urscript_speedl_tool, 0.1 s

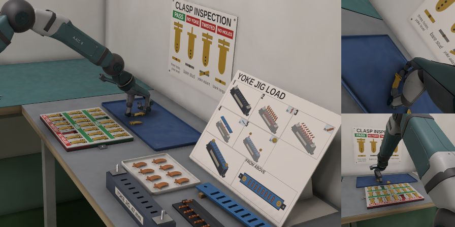R -76 670 1729, 5 100 -7, 78 0 62, 25, tips 16 19 107, 17 74 108, 6 44 67. Base. Camera 672, 2 35 94, 100 -6 0

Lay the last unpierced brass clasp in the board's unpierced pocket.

speedl(in_tool([-0.016, -0.064, -0.061, 0.00, 0.00, 0.00]), a=5)
rq_move(228)
set_thumb([0.000, 0.000, 0.000])
set_index([0.000, 0.000, 0.000])
set_middle([0.000, 0.000, 0.000])
set_base([0.000, 0.000, 0.00])
